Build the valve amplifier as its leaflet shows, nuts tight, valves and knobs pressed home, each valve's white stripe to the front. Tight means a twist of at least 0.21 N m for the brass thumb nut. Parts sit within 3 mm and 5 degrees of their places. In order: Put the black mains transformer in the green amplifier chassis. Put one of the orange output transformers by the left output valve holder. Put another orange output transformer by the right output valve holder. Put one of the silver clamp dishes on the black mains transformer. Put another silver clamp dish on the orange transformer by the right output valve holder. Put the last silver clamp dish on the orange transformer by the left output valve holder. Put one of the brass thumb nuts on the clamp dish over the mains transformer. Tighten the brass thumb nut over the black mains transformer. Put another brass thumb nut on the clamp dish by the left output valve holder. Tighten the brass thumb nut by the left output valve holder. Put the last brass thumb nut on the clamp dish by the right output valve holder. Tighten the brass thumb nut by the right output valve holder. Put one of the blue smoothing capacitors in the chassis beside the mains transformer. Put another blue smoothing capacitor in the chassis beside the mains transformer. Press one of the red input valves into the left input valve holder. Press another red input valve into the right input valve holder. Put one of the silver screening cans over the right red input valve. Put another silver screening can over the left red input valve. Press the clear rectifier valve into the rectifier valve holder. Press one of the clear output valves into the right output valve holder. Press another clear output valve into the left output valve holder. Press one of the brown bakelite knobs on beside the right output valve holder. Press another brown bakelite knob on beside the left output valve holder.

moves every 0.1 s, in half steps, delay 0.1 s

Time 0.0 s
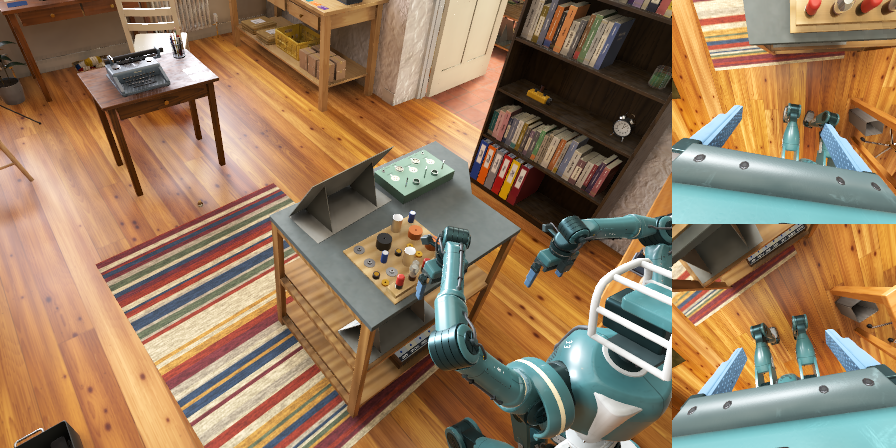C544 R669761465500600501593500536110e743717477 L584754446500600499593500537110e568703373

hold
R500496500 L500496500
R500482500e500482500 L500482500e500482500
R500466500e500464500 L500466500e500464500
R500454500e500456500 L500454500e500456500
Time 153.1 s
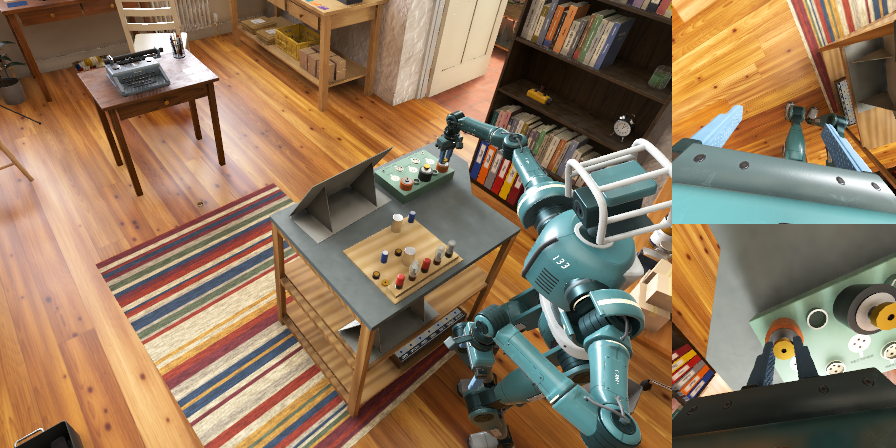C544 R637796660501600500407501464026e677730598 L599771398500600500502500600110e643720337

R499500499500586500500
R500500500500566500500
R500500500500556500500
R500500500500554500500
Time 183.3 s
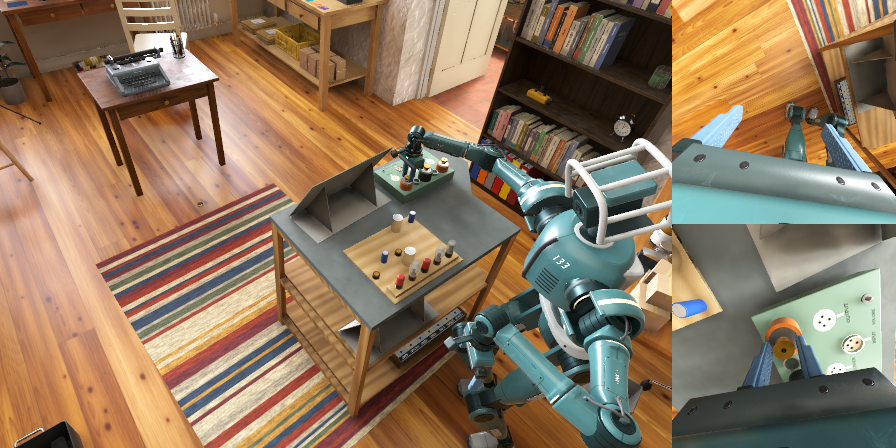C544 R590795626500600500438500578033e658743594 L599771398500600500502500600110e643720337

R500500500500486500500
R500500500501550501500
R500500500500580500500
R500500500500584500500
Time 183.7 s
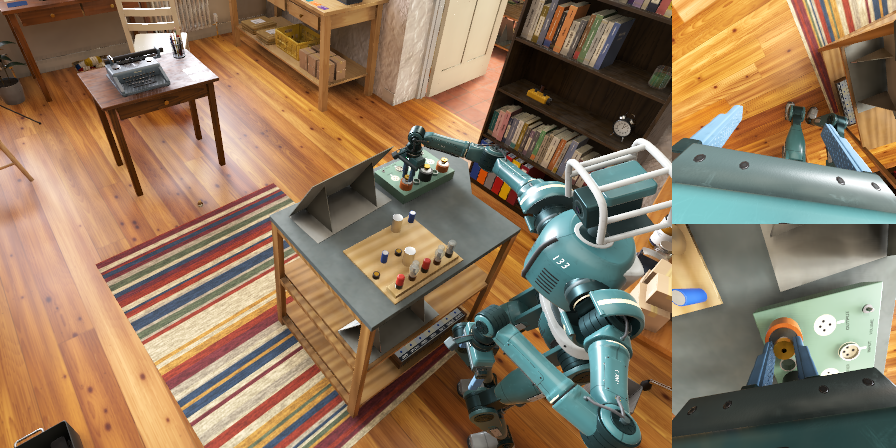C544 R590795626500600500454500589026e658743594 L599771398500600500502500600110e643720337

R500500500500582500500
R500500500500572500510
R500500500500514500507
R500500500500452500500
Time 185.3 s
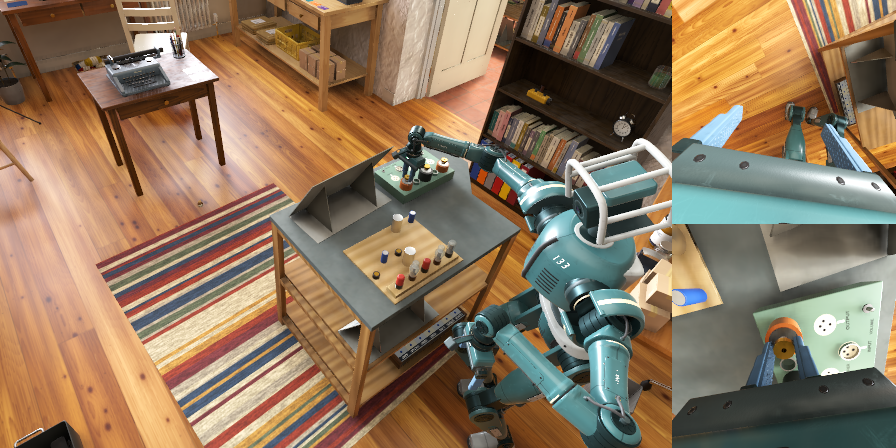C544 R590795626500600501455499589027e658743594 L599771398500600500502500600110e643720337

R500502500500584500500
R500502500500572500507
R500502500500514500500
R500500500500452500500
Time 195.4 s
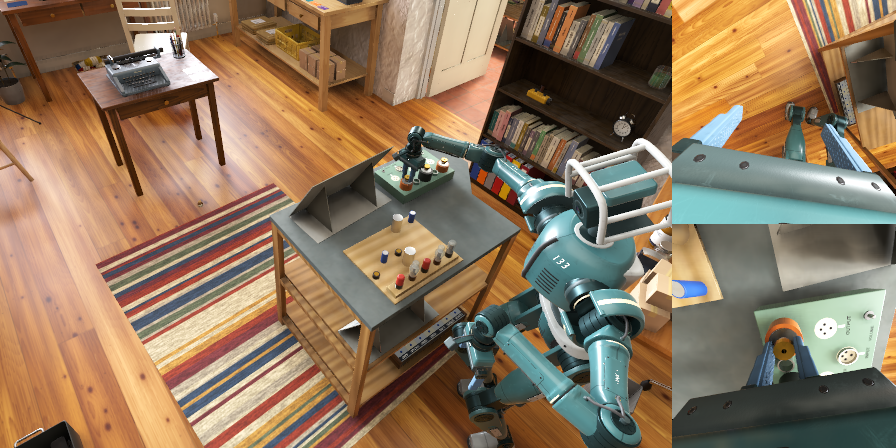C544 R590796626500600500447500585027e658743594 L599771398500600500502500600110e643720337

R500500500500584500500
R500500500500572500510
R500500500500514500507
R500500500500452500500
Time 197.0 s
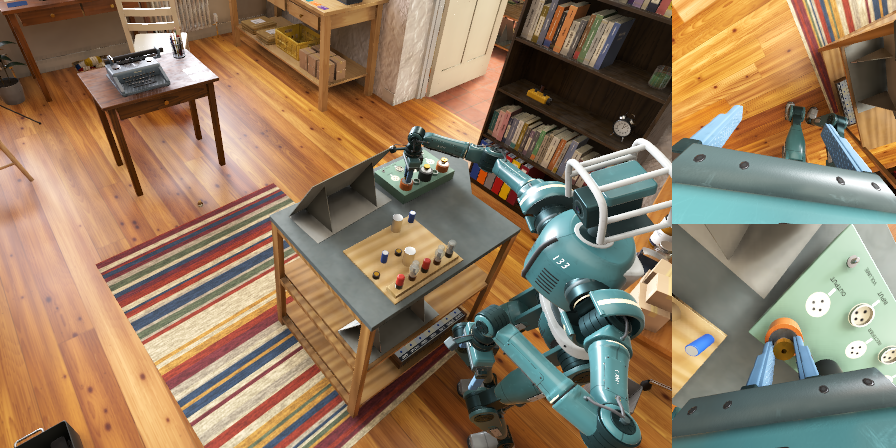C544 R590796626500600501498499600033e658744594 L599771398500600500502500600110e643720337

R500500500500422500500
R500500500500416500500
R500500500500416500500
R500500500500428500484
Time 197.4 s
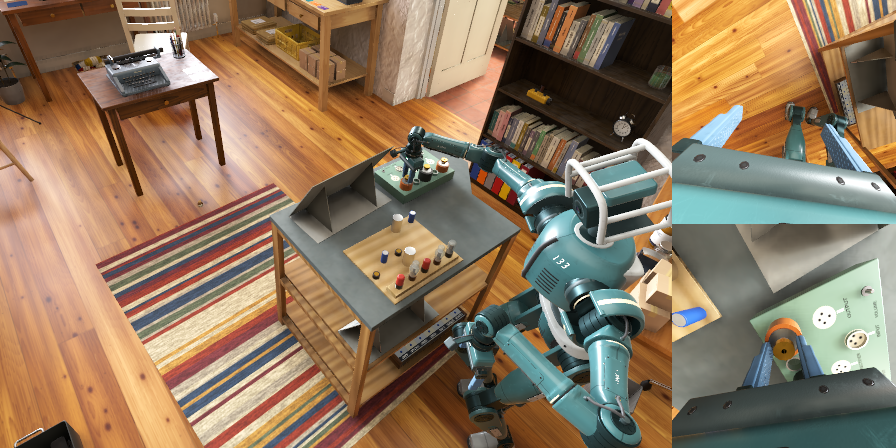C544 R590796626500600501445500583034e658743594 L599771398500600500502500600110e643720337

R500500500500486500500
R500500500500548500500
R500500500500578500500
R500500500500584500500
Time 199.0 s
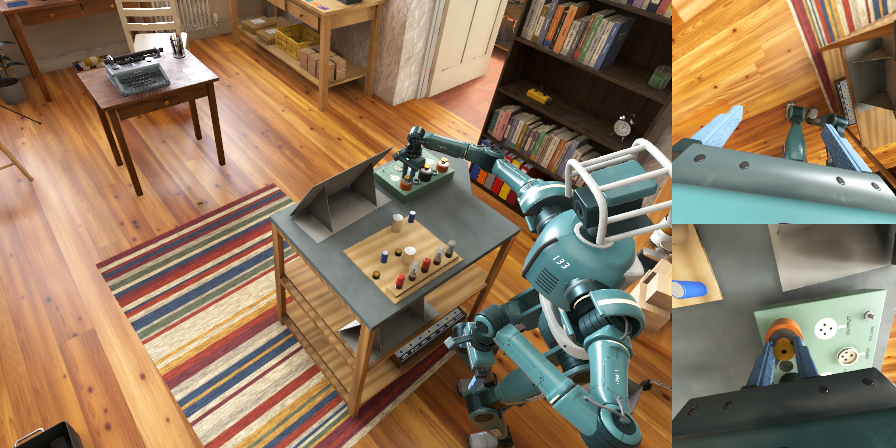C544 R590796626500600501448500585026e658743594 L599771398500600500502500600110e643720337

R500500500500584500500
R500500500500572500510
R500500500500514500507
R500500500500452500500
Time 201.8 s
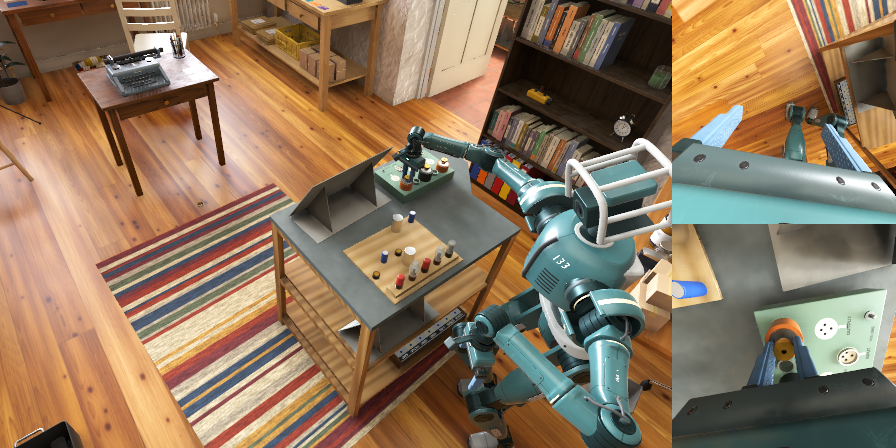C544 R590796626500600500441500581025e658743594 L599771398500600500502500600110e643720337

R500500500500584500500
R500500500500572500510
R500500500500514500508
R500500500500452500500
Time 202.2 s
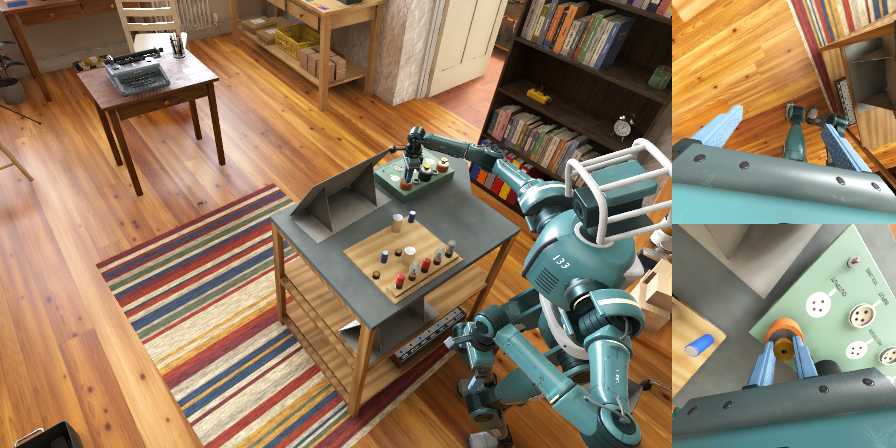C544 R590796626500600501497499600026e658744594 L599771398500600500502500600110e643720337

R500500500500422500500
R500500500500416500500
R500500500500416500500
R500500500500428500485
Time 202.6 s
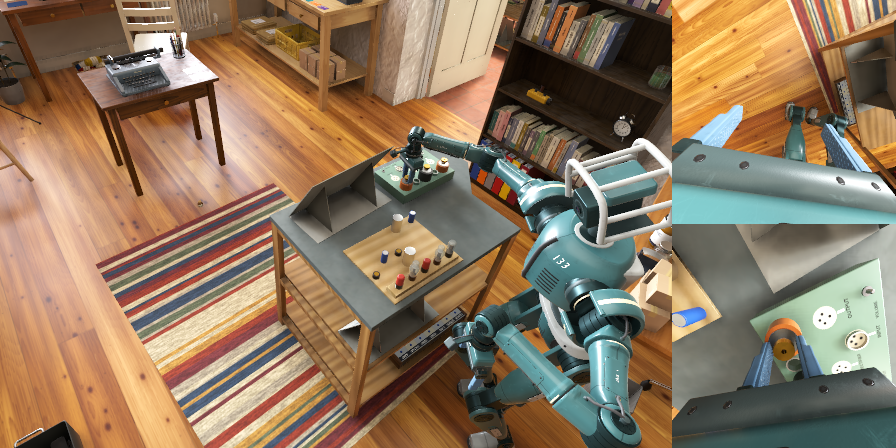C544 R590796626500600500451500587033e658743594 L599771398500600500502500600110e643720337

R500500500500486500500
R500500500503550500500
R500500500501580499500
R500500500500584500500
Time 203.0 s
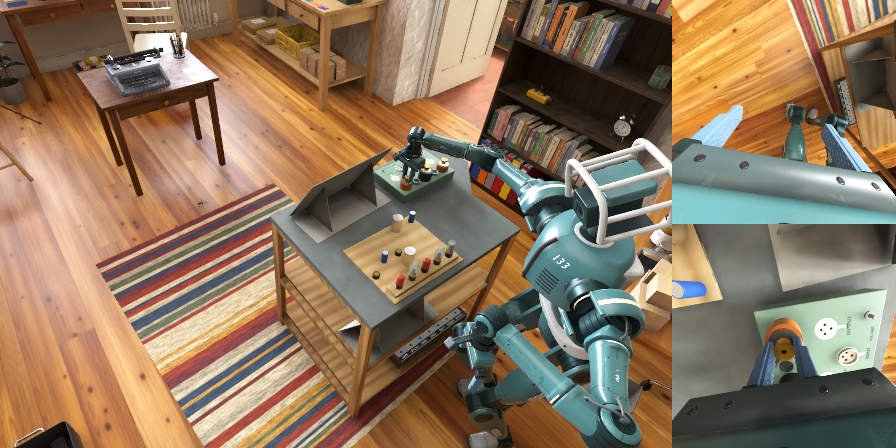C544 R590796626501600501448499585025e658744594 L599771398500600500502500600110e643720337

R500500500500584500504
R500500500500572500510
R500500500500514500508
R500500500500450500500
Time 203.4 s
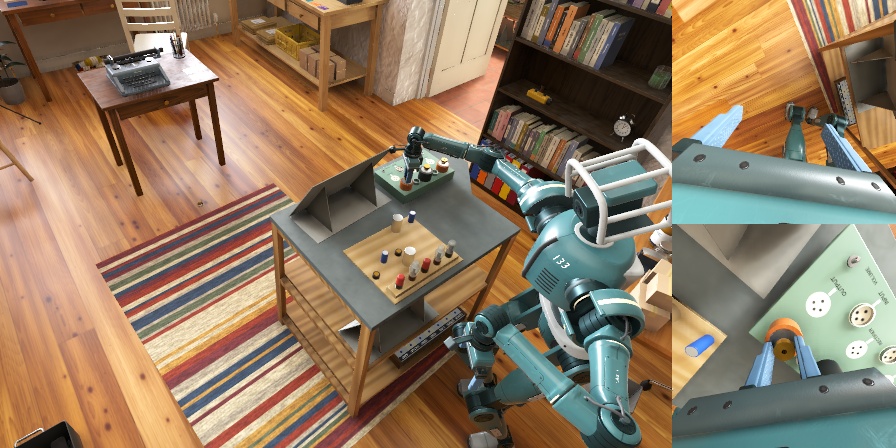C544 R590796626501600501499499600035e658744594 L599771398500600500502500600110e643720337

R500500500500420500500
R500500500500416500500
R500500500500418500500
R500500500500428500485
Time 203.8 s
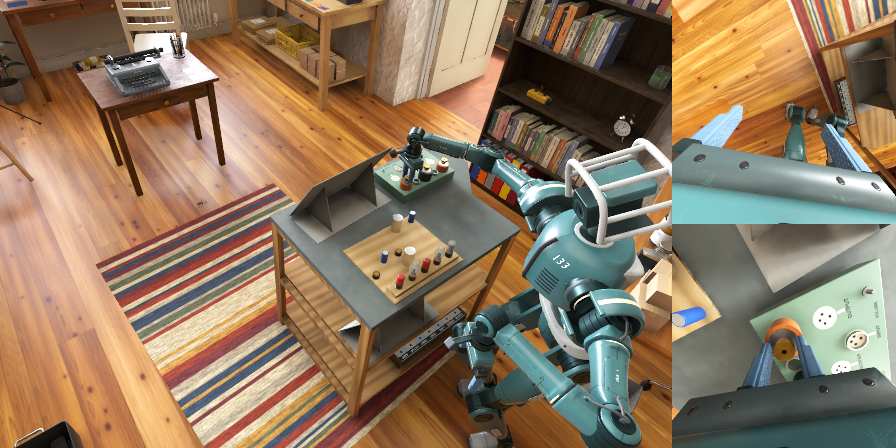C544 R590796626501600501445500583033e658744594 L599771398500600500502500600110e643720337

R500500500500486500500
R500500500500550500500
R500500500500578500500
R500500500500584500500
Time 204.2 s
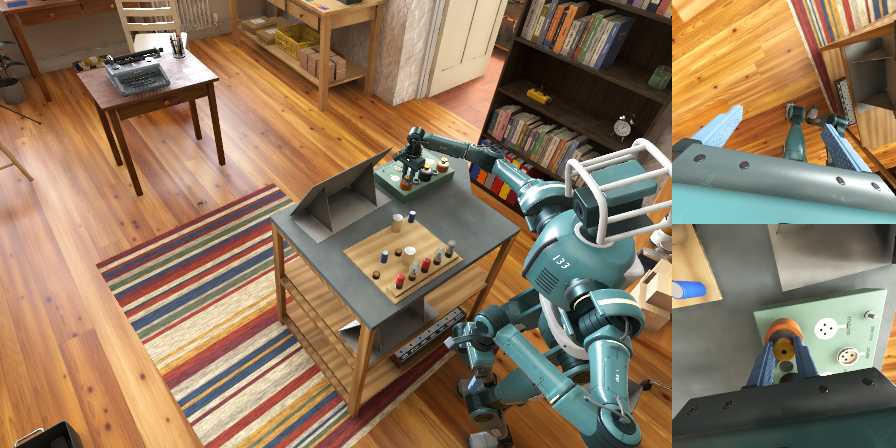C544 R590796626501600501448500585026e658744594 L599771398500600500502500600110e643720337

R500500500500584500500
R500500500500572500510
R500500500500514500507
R500500500500452500500
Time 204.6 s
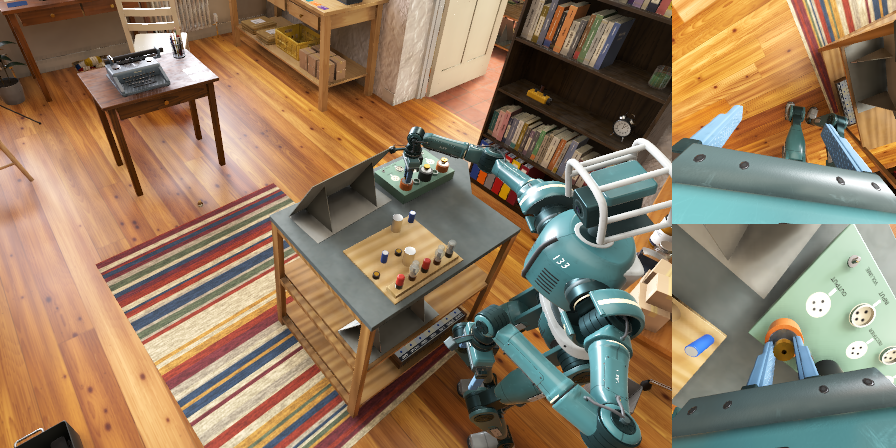C544 R590797626501600501498499600031e658744594 L599771398500600500502500600110e643720337

R500500500500422500500
R500500500500416500500
R500500500500416500500
R500500500500428500485
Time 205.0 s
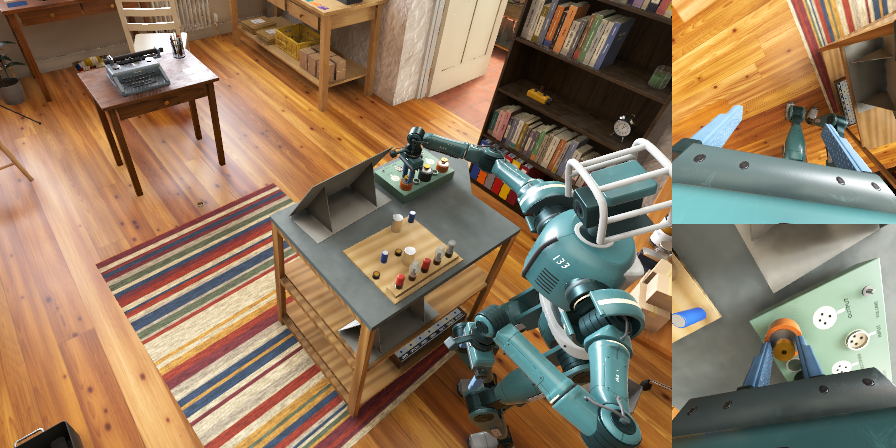C544 R590797626501600501452500588033e658744594 L599771398500600500502500600110e643720337

R500500500500486500500
R500500500501548501500e502492504
R500500500501578501500
R500500500500584500500
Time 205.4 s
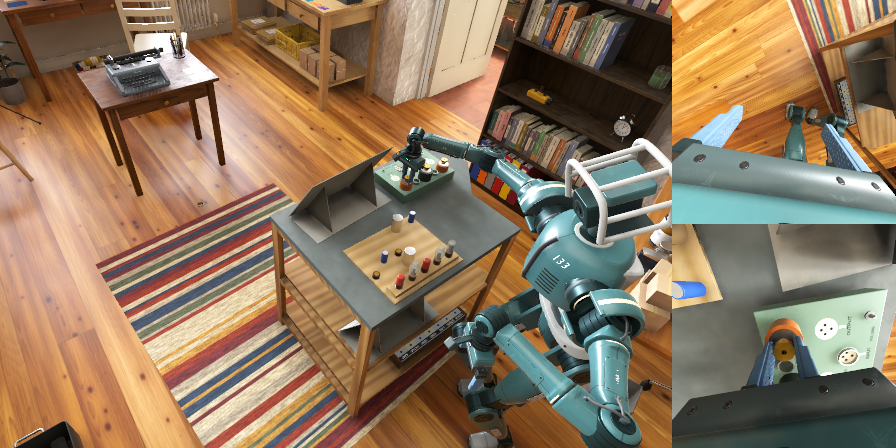C544 R590797626501600501441500581026e658743594 L599771398500600500502500600110e643720337

R500500500500584500500
R500500500500572500510
R501500499500514500507
R501500499500452500500
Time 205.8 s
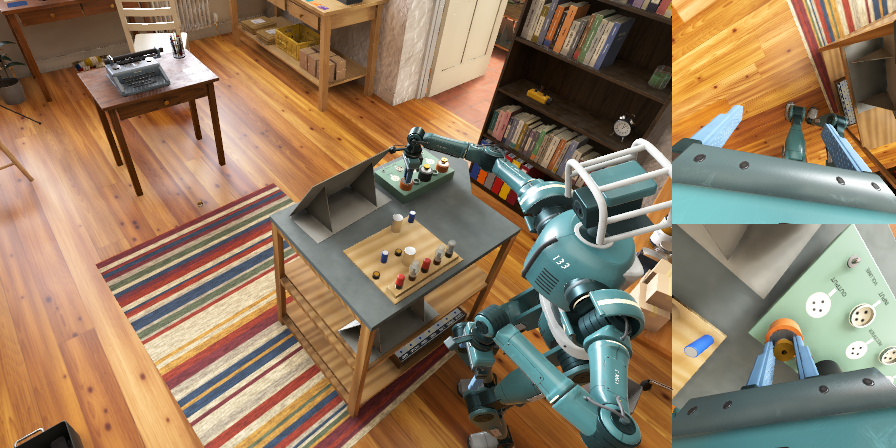C544 R590797626501600501497499600031e658743594 L599770398500600500502500600110e643720337

R501500501500422500500
R499500501500416500500
R500500500500416500500
R500500500500428500485
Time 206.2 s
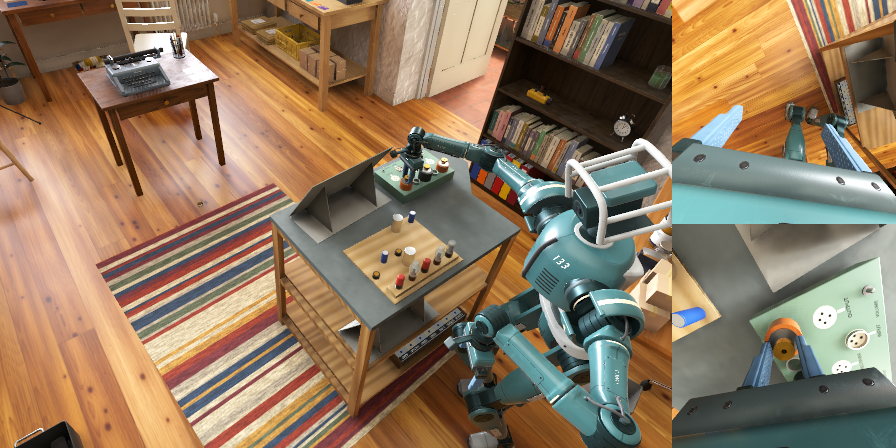C544 R590797626501600501445499584033e658743594 L599771398500600500502500600110e643720337

R500500500500486500500
R500500500500548500500
R500500500500578500500
R500500500500584500500
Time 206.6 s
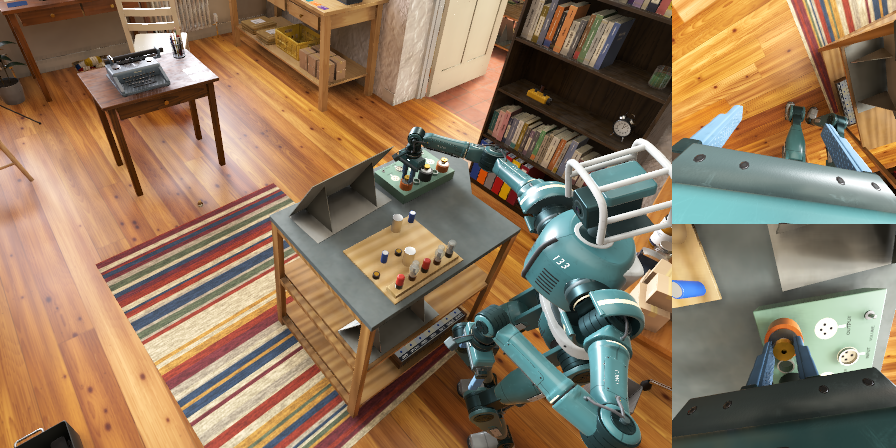C544 R590797626500600501441499581027e658743594 L599771398500600500502500600110e643720337

R500500500500584500500
R500500500500572500510
R500500500500514500507
R500500500500452500500
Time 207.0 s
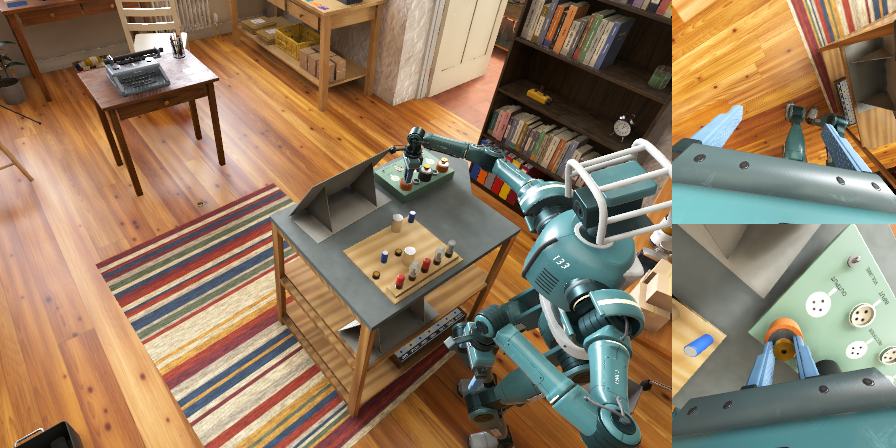C544 R590797626501600501498499600036e658743594 L599771398500600500502500600110e643720337

R499500499500422500500
R500500500500416500500
R500500500500416500500
R500500500500422500500
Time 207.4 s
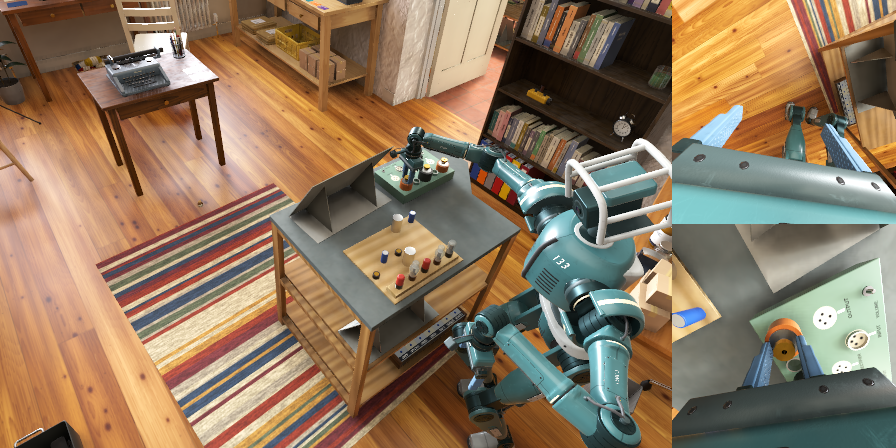C544 R590797626501600501452499588034e658743594 L599771398500600500502500600110e643720337

R500500500500452500500
R500500500500482500500
hold
hold
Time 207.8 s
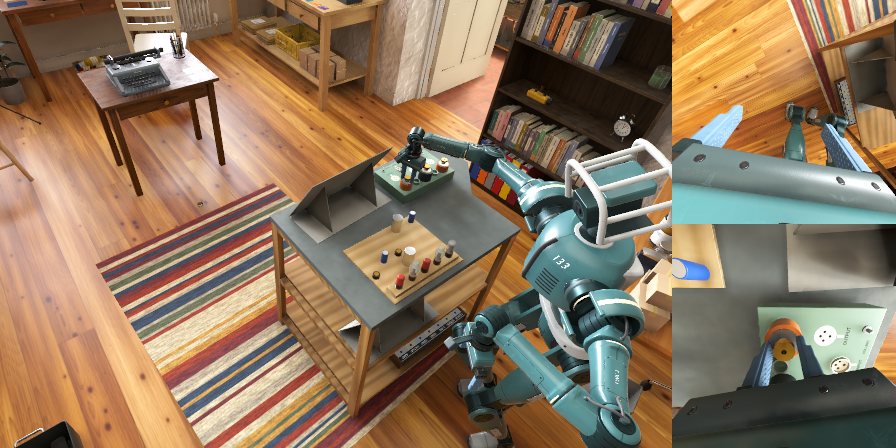C544 R590797626500600501423500563034e658743594 L599771398500600500502500600110e643720337

R500500500500536500484
R500500500500570500500
R500500500500582500500
R500500500500584500500
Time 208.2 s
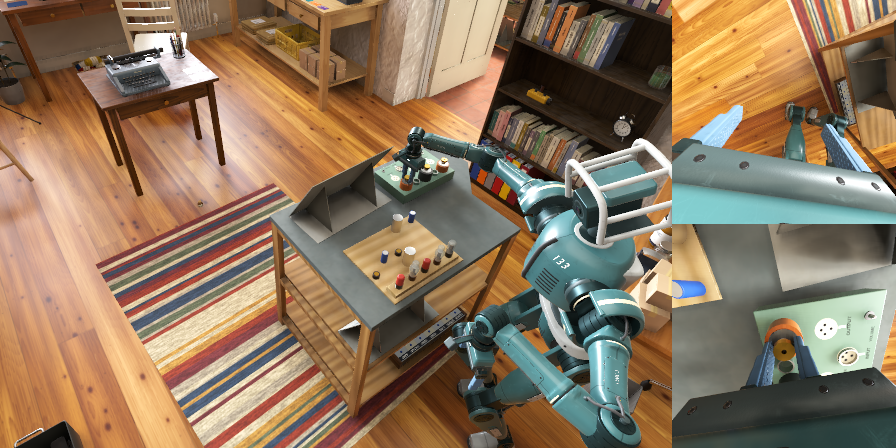C544 R590797626500600501441500581027e658743594 L599771398500600500502500600110e643720337

R500500500500584500500
R500500500500572500507
R500500500500514500500
R500500500500450500500
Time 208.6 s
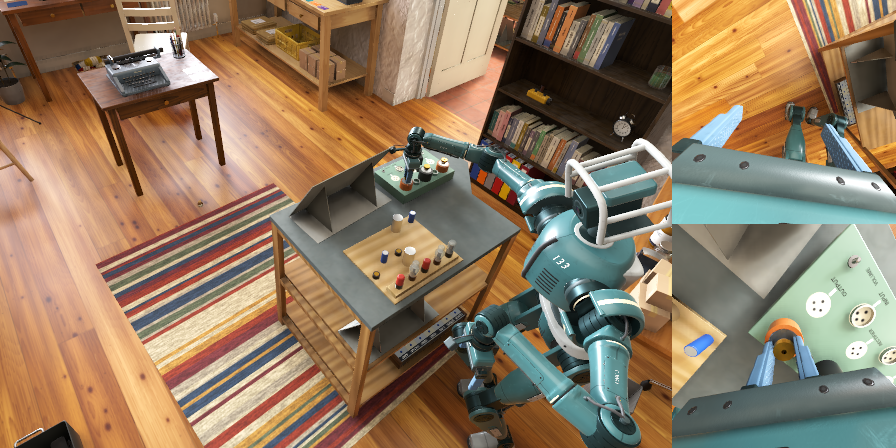C544 R590797626501600501498499600031e658744594 L599771398500600500502500600110e643720337

R500500500500422500500
R500500500500416500500
R500500500500416500500
R500500500500428500484
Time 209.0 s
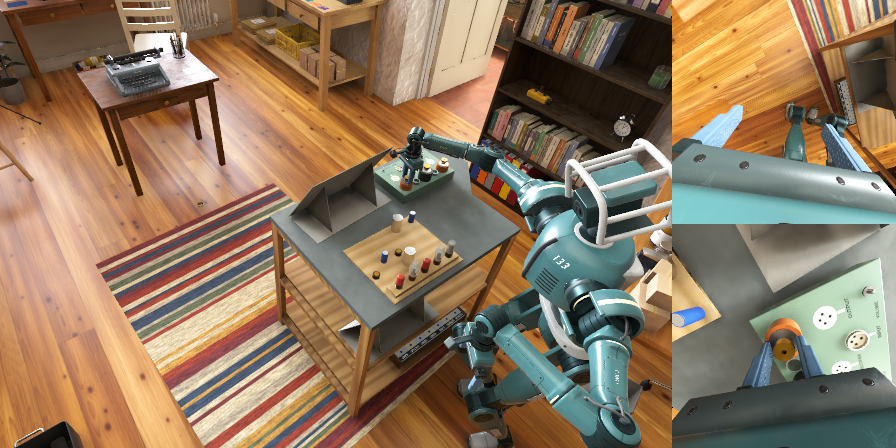C544 R590797626501600501444500583034e658743594 L599771398500600500502500600110e643720337

R500500500500486500500
R500500500500550500500
R500500500500578500500
R500500500500584500500
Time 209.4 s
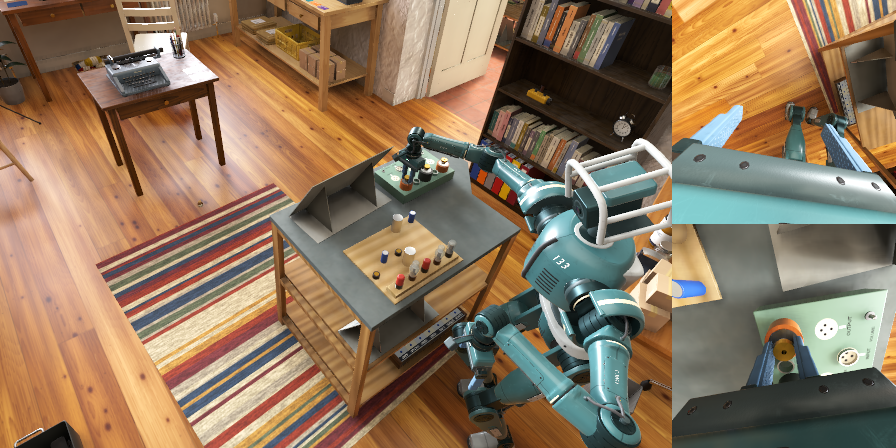C544 R590797626501600501447500585027e658744594 L599771398500600500502500600110e643720337

R500500500500584500500
R500500500500572500510
R500500500500514500507
R500500500500452500500
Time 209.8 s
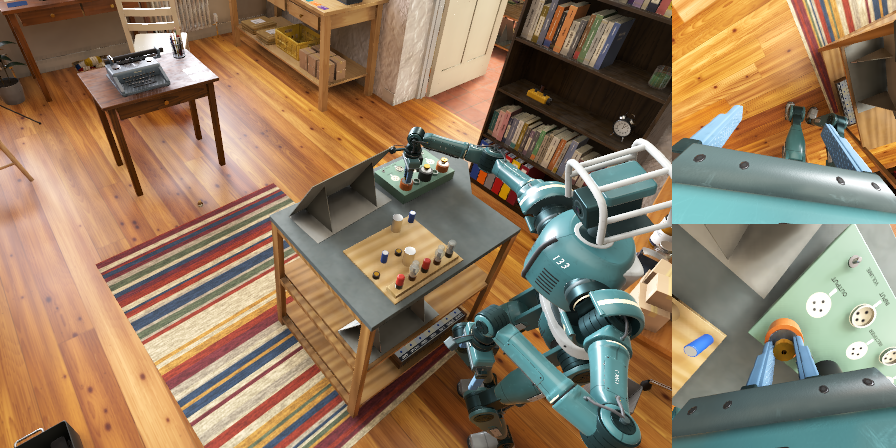C544 R590797626501600501496499600030e658744594 L599771398500600500502500600110e643720337

R500500500500422500500
R500500500500416500500
R500500500500416500500
R500500500500428500484
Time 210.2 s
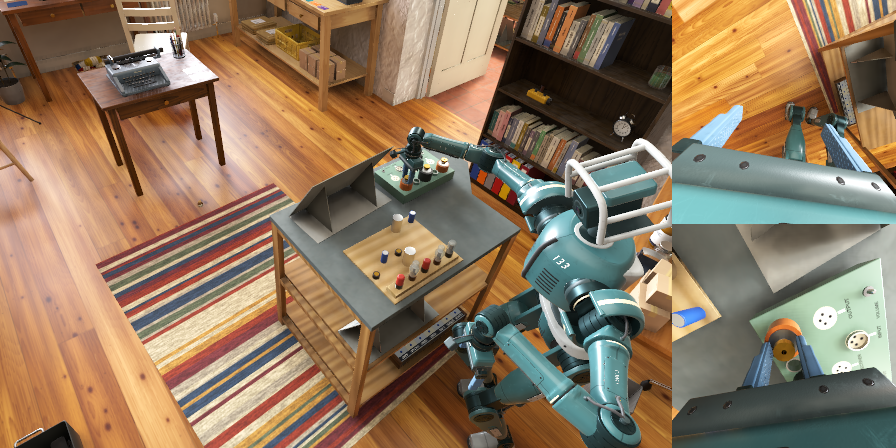C544 R590797626501600501444500583034e658744594 L599771398500600500502500600110e643720337

R500500500500486500500
R500500500500548500500
R500500500500578500500
R500500500500584500500
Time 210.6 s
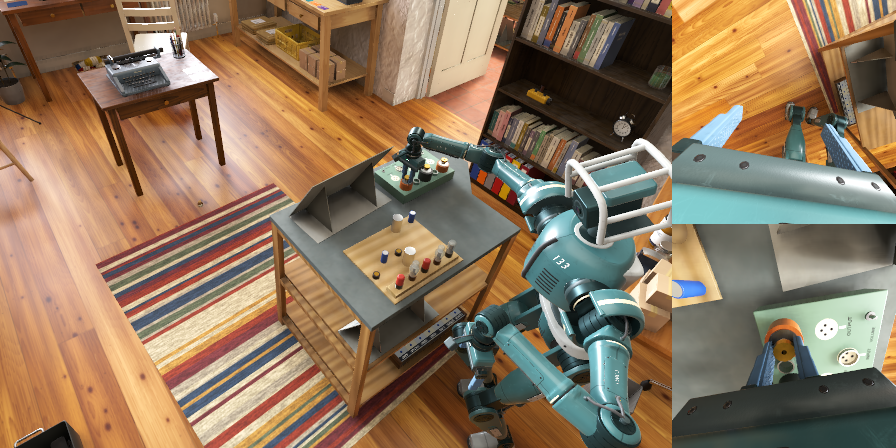C544 R590797626501600501447500585027e658744594 L599771398500600500502500600110e643720337

R500500500500584500500
R500500500500572500510
R500500500500514500507
R500500500500452500500
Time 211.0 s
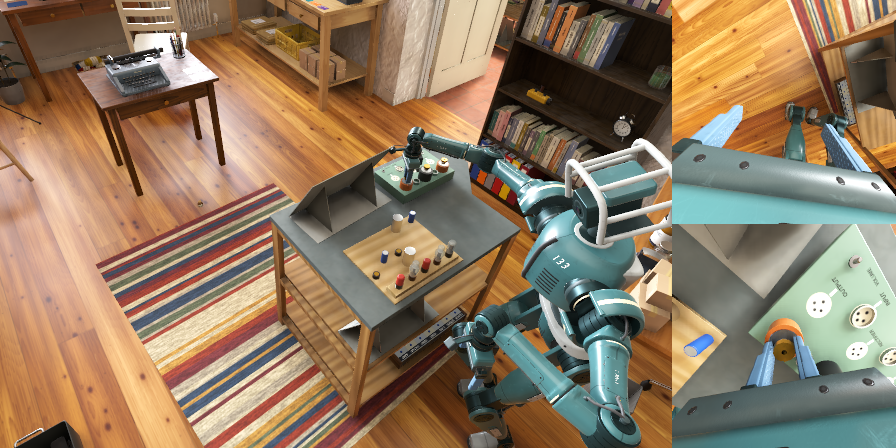C544 R590797626501600500498500600036e658744594 L599771398500600500502500600110e643720337

R500500500500422500500
R500500500500416500500
R500500500501416501500
R500500500501422501500
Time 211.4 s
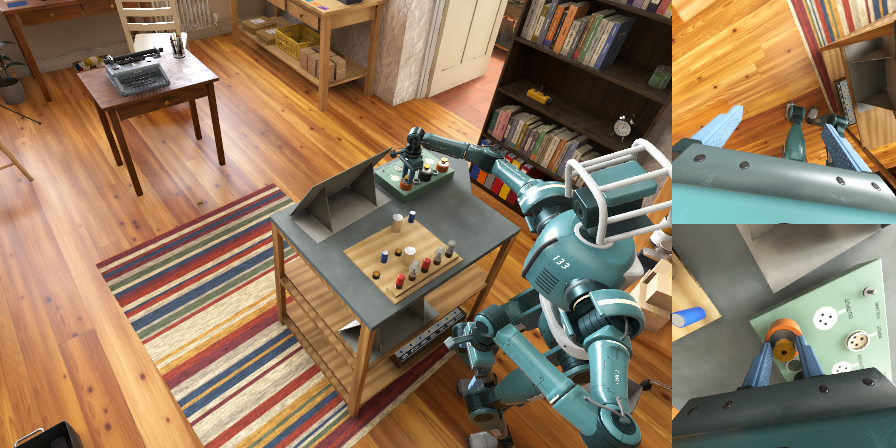C544 R590797626501600501444500583034e658744594 L599771398500600500502500600110e643720337

R500500500500452500500
R500500500e499492501
R500500500500498500500
hold
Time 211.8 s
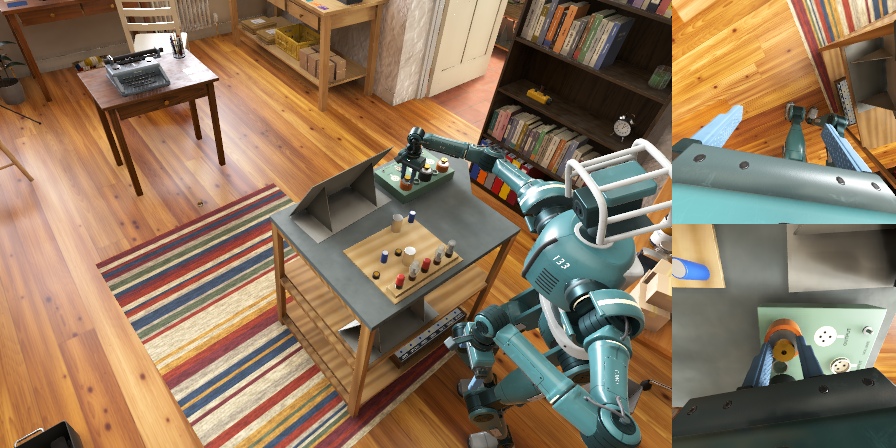C544 R590797626500600501423500563034e658743594 L599771398500600500502500600110e643720337

hold
R500500500500534500484
R500500500500570500500
R500500500500582500500
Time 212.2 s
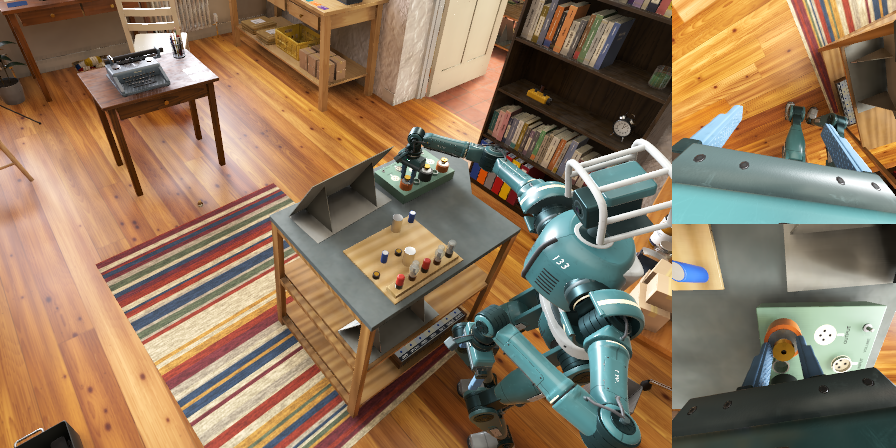C544 R590797626500600501435499576028e658743594 L599771398500600500502500600110e643720337

R500500500500582500500
R500500500500582500500
R500500500500572500508
R500500500500514500500
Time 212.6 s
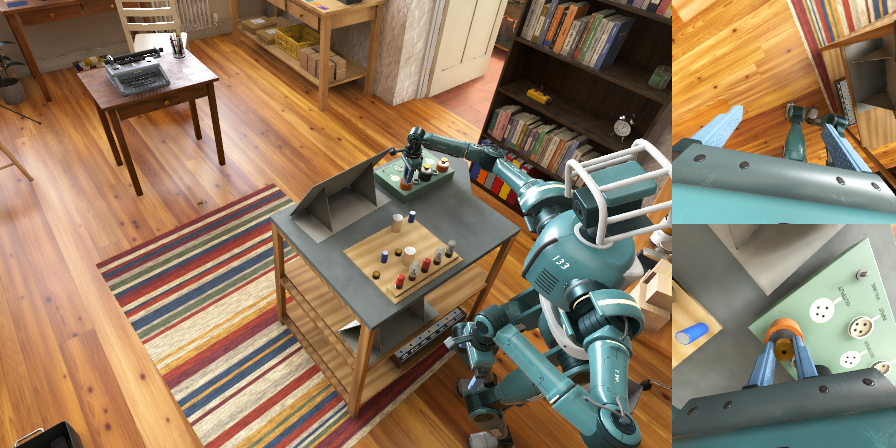C544 R590797626500600501483499599025e658743594 L599771398500600500502500600110e643720337

R500500500500450500500
R500500500500422500500
R500500500500416500500
R500500500500416500500
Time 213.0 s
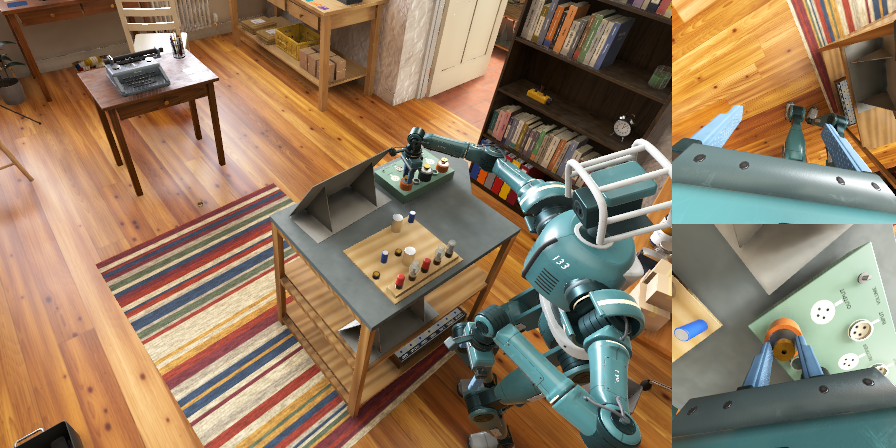C544 R590797626500600501458499591033e658743594 L599771398500600500502500600110e643720337

R500500500500422500500
R500500500500452500500
hold
R500500500500498500500
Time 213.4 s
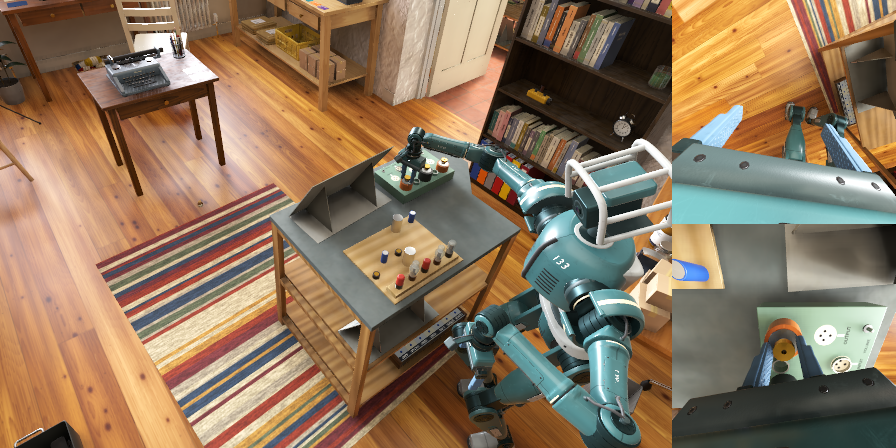C544 R590797626500600501422500563033e658743594 L599771398500600500502500600110e643720337

hold
R500500500500506500485
R500500500500536500500
R500500500500566500500
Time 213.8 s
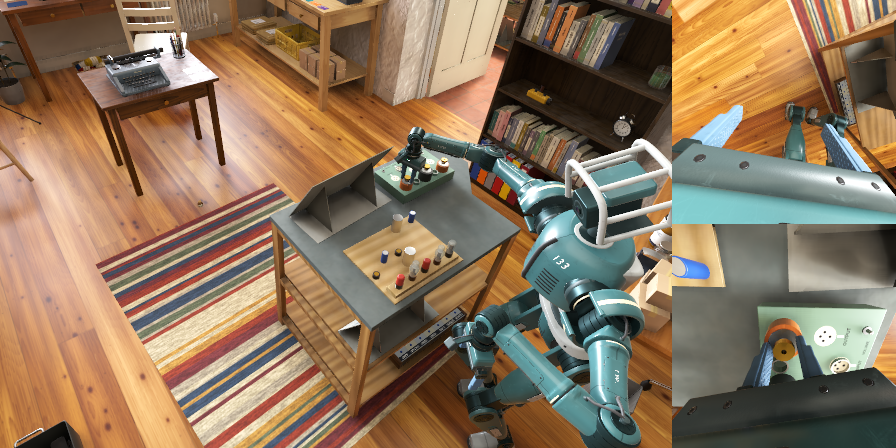C544 R590797626500600501423500564030e658743594 L599771398500600500502500600110e643720337

R500500500500580500500
R500500500500584500500
R500500500500584500500
R500500500500572500510
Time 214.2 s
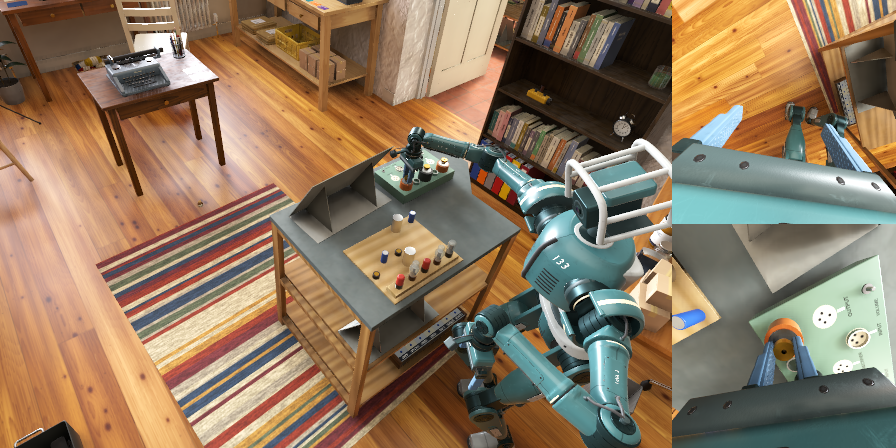C544 R590797626500600501476499597025e658743594 L599771398500600500502500600110e643720337

R500500500500514500508
R500500500500452500500
R500500500500422500500
R500500500500416500500
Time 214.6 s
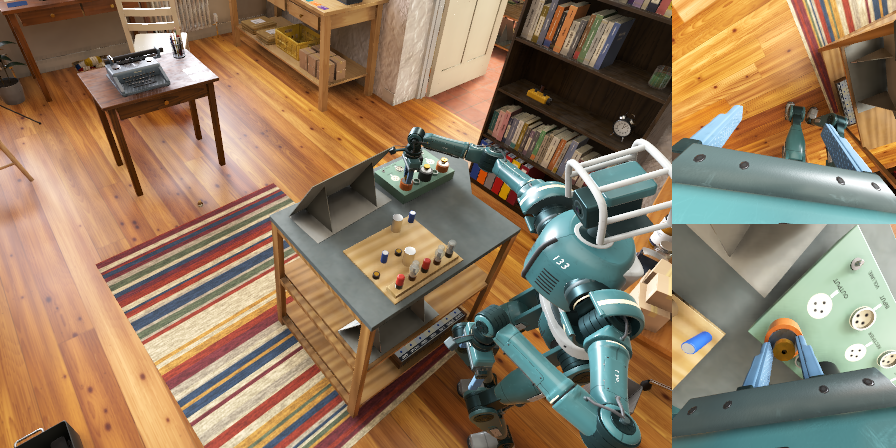C544 R590797626500600501473499596033e658743594 L599771398500600500502500600110e643720337

R500500500500416500500
R500500500500422500500
R500500500500452500500
R500500500500482500500
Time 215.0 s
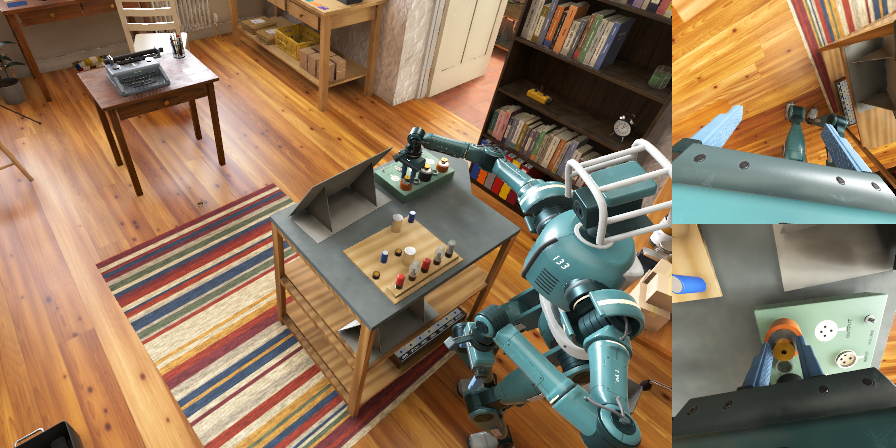C544 R590797626500600501427500569033e658743594 L599771398500600500502500600110e643720337

hold
hold
R500500500500536500485
R500500500500572500500
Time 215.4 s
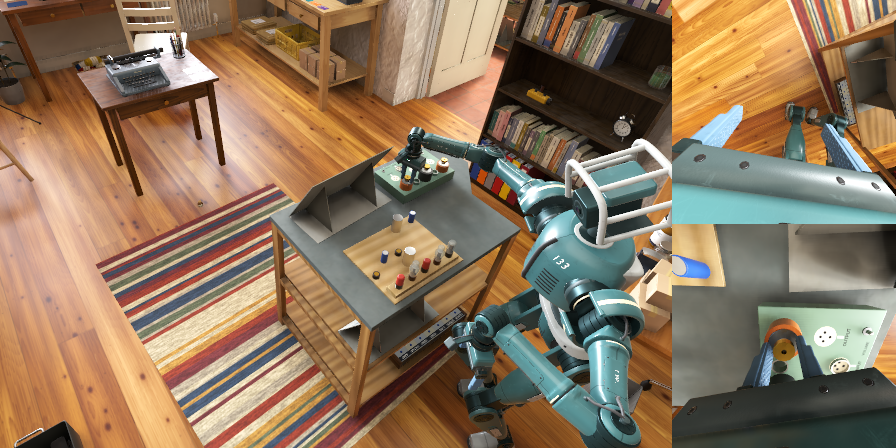C544 R590797626500600501422500562033e658743594 L599771398500600500502500600110e643720337

R500502500500584500500
R500502500500584500500
R500502500500584500500
R500502500500572500508
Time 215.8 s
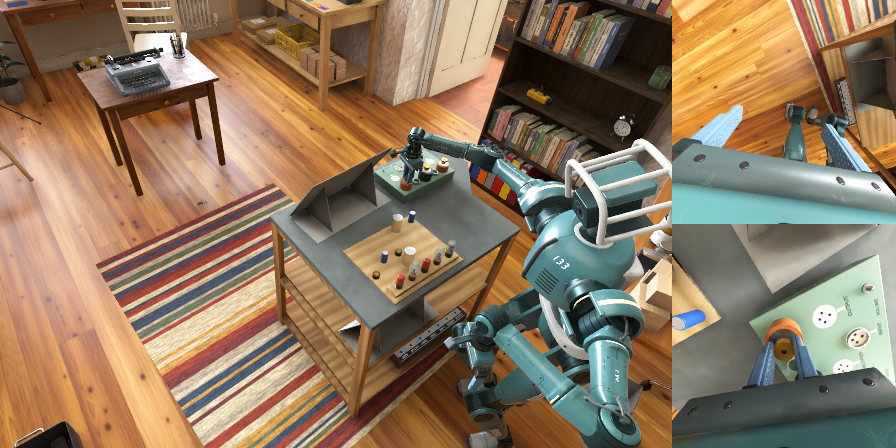C544 R590797626500600501476499597025e658744594 L599771398500600500502500600110e643720337

R500502500500514500500
R500500500500452500500
R500498500500422500500
R500500500500416500500
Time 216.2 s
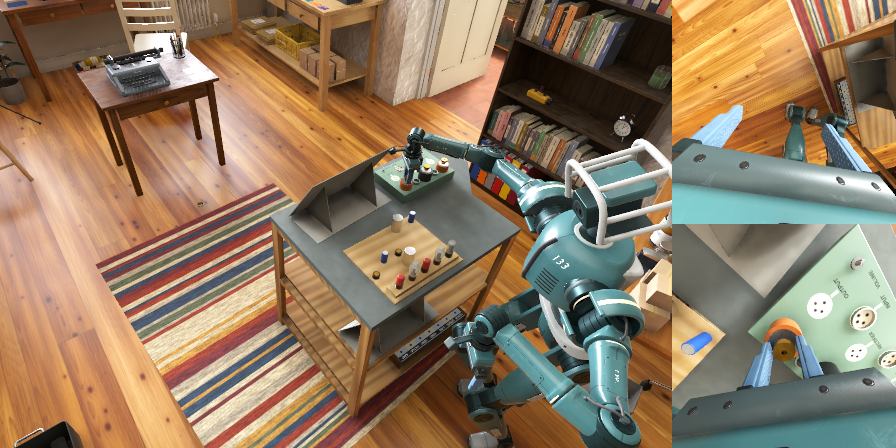C544 R590797626501600501473499596033e658744594 L599771398500600500502500600110e643720337

R500500500500416500500
R500500500500422500500
R500500500500452500500
hold
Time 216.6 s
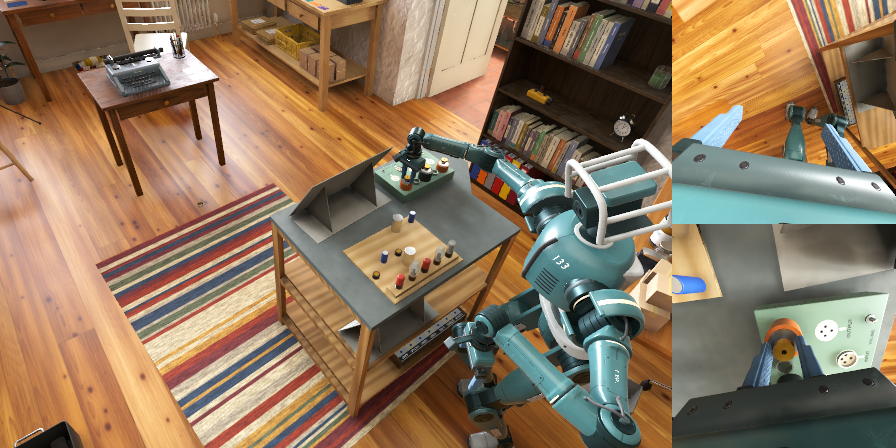C544 R590797626501600501428500569033e658744594 L599771398500600500502500600110e643720337

R500500500500498500500
hold
R500500500500506500485
R500500500500534500500
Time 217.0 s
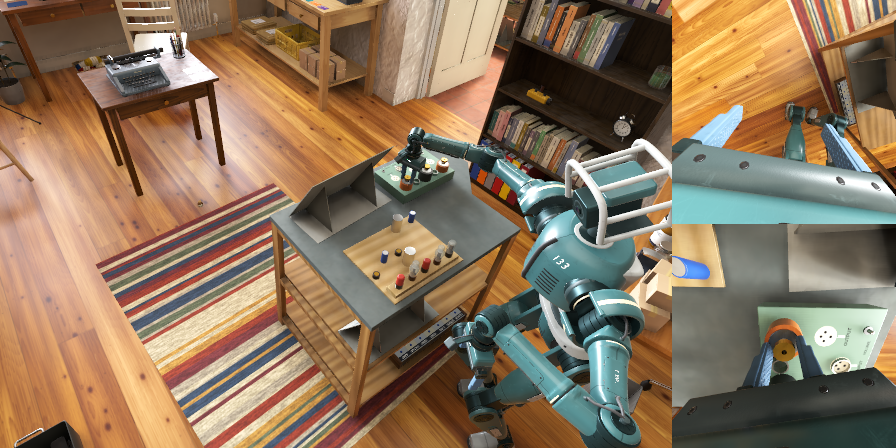C544 R590797626501600501423500563033e658744594 L599771398500600500502500600110e643720337

R500500500500564500500
R500500500500578500500
R500500500500578500500
R500500500500566500500
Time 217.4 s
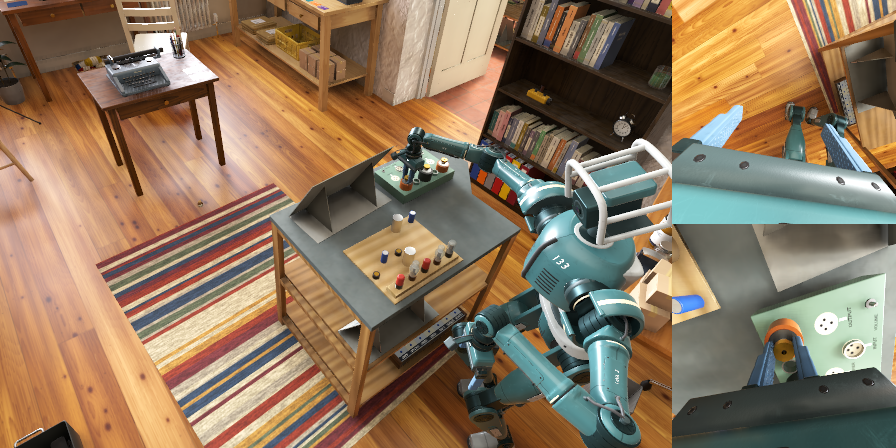C544 R590797626500600501453499588025e658744594 L599771398500600500502500600110e643720337

R500500500500552500504
R500500500500546500500
R500500500500540500510
R500500500500514500508
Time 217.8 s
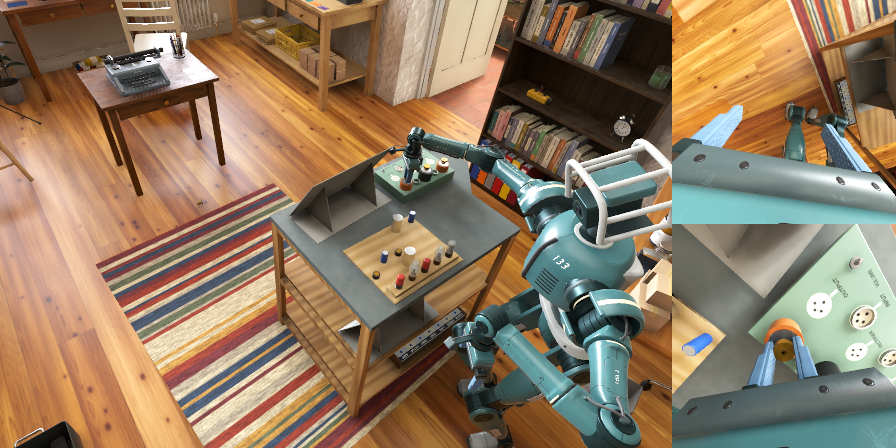C544 R590797626500600501493499600025e658744594 L599771398500600500502500600110e643720337

R500500500500486500500
R500500500500474500500
R500500500500472500500
R500498500500472500500
